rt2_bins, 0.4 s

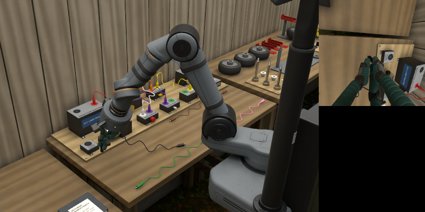R 560 264 110, 43 5 -90, 59 74 33, 9. Base. Camera -398 932 937, 61 -61 -50, -70 -71 1

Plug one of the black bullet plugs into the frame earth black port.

0 192 119 121 98 102 157 254 128 128 128
